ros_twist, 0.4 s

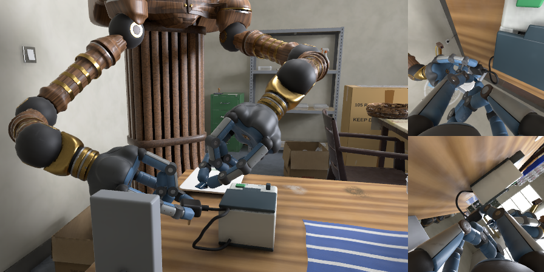R 777 -375 862, 47 78 -41, 14 39 91, 0, tips 0 35 115, 27 -1 186, 0 -8 139, -25 -4 185. L 785 -314 905, -1 -75 -67, -7 66 -74, 0, tips 0 -35 116, 16 -4 181, 0 5 140, -10 -2 178. Camera 1287 -630 1112, -84 50 -20, 51 86 0

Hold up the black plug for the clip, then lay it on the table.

right_twist: {linear: {x: -0.001, y: 0.000, z: -0.002}, angular: {x: -0.01, y: -0.01, z: 0.00}}
right_gripper: {position: 0.000}
right_thumb: {thumb_x: 0.000, thumb_y: 0.000, thumb_z: 0.000}
right_index: {index_x: 0.000, index_y: 0.000, index_z: 0.000}
right_middle: {middle_x: 0.000, middle_y: 0.000, middle_z: 0.000}
right_ring: {ring_x: 0.000, ring_y: 0.000, ring_z: 0.000}
left_twist: {linear: {x: 0.000, y: -0.042, z: -0.039}, angular: {x: -0.06, y: 0.01, z: -0.02}}
left_gripper: {position: 0.000}
left_thumb: {thumb_x: 0.000, thumb_y: 0.000, thumb_z: 0.000}
left_index: {index_x: 0.000, index_y: 0.000, index_z: 0.000}
left_middle: {middle_x: 0.000, middle_y: 0.000, middle_z: 0.000}
left_ring: {ring_x: 0.000, ring_y: 0.000, ring_z: 0.000}
